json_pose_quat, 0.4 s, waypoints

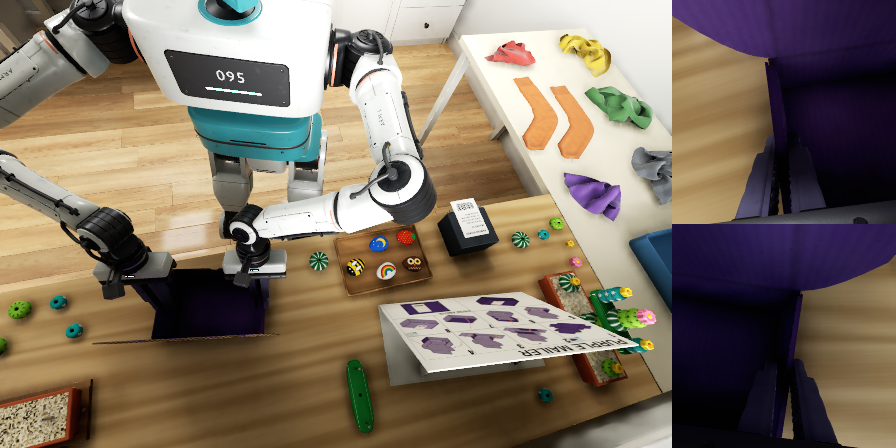R 488 -163 53, 33 8 -94, 12 -99 -4, 15. L 467 58 31, 42 5 -91, 11 -99 0, 10. Base. Camera 589 163 819, -41 8 -91, -5 99 11
{"right": {"position": [0.488, -0.163, 0.053], "rotation": [0.032, -0.984, -0.057, -0.167], "gripper": 0.015}, "left": {"position": [0.467, 0.058, 0.031], "rotation": [0.013, -0.975, -0.051, -0.215], "gripper": 0.010}, "base": [0.000, 0.000, 0.000]}

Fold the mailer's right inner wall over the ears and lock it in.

{"right": {"position": [0.490, -0.168, 0.033], "rotation": [0.012, -0.975, -0.054, -0.215], "gripper": 0.005}, "left": {"position": [0.467, 0.054, 0.031], "rotation": [0.009, -0.976, -0.049, -0.213]}}
